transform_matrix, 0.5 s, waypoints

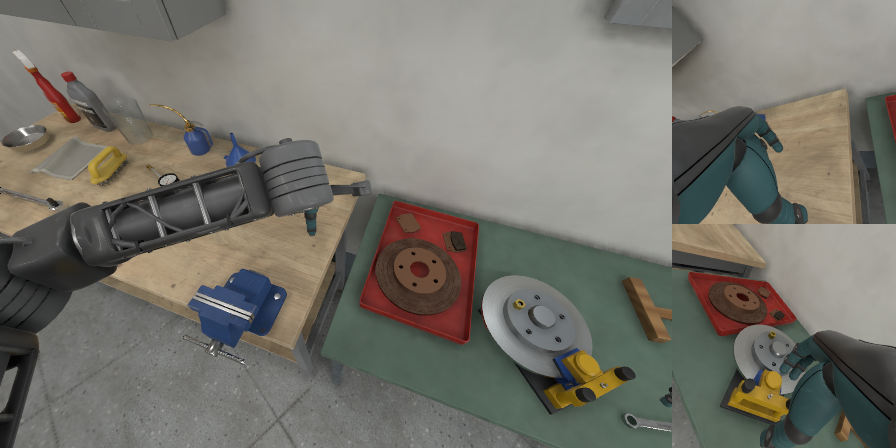R 274 -548 256, 1 1 -100, 97 24 1, 70, tips 15 5 125, 24 89 125, 6 89 125, -10 40 66. L 573 83 370, 3 0 -100, -95 -30 -3, 47, tips 15 -4 123, 15 -90 124, 6 -43 74, -10 -41 66. Base. Camera 234 5 780, 61 4 -79, 7 -100 0
right matrix: -0.240 0.971 0.006 0.274 0.971 0.240 0.006 -0.548 0.005 0.007 -1.000 0.256; gripper: 0.070; thumb: 0.015 0.005 0.125; index: 0.024 0.089 0.125; middle: 0.006 0.089 0.125; ring: -0.010 0.040 0.066
left matrix: 0.295 -0.955 0.033 0.573 -0.955 -0.295 0.004 0.083 0.006 -0.033 -0.999 0.370; gripper: 0.047; thumb: 0.015 -0.004 0.123; index: 0.015 -0.090 0.124; middle: 0.006 -0.043 0.074; ring: -0.010 -0.041 0.066
base: 0.000 0.000 0.000

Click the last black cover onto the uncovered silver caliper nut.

done
